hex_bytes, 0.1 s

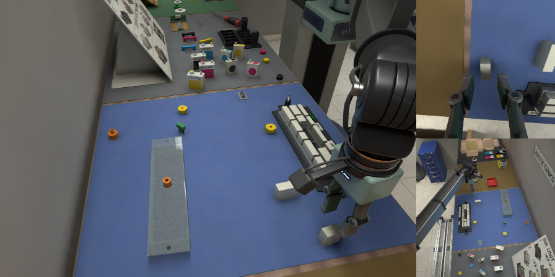R 200 404 262, 0 100 0, -32 0 95, 34. Base. Camera 480, -2 66 75, 100 2 0

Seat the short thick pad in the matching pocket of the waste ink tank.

7F580685B800800800A55800800800
